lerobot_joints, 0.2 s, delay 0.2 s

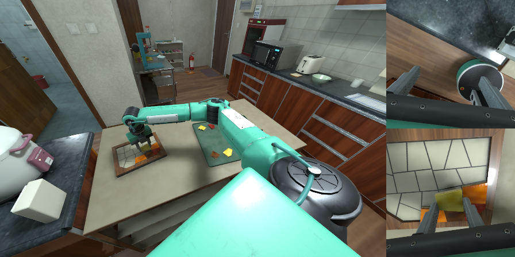R joints 76 28 -84 86 -103 88 58, 640 -116 879, 0 -1 -100, 0 -100 1, 45. L joints 102 78 -92 109 95 -98 31, 498 465 1056, 0 0 -100, 0 -100 0, 110. Torso joints 631. Base. Head -37 42. Camera 122 -48 1428, 59 -45 -67, -61 -79 0
{"right_j1.pos": 76.1, "right_j2.pos": 27.8, "right_j3.pos": -84.4, "right_j4.pos": 86.3, "right_j5.pos": -102.8, "right_j6.pos": 88.3, "right_j7.pos": 57.8, "right_grip.pos": 41, "left_j1.pos": 101.9, "left_j2.pos": 78.0, "left_j3.pos": -91.9, "left_j4.pos": 109.0, "left_j5.pos": 95.5, "left_j6.pos": -98.3, "left_j7.pos": 31.5, "left_grip.pos": 100, "t1.pos": 630.9, "forward.pos": 0.0, "left.pos": 0.0, "turn_left.pos": 0.0, "pan.pos": -37.5, "tilt.pos": 42.2}

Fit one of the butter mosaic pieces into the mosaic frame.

{"right_j1.pos": 76.4, "right_j2.pos": 28.0, "right_j3.pos": -85.3, "right_j4.pos": 86.3, "right_j5.pos": -102.4, "right_j6.pos": 87.3, "right_j7.pos": 58.1, "right_grip.pos": 32, "left_j1.pos": 101.8, "left_j2.pos": 78.0, "left_j3.pos": -92.0, "left_j4.pos": 109.0, "left_j5.pos": 95.4, "left_j6.pos": -98.1, "left_j7.pos": 31.4, "left_grip.pos": 100, "t1.pos": 632.0, "forward.pos": 0.0, "left.pos": -0.1, "turn_left.pos": 0.0, "pan.pos": -37.5, "tilt.pos": 42.2}
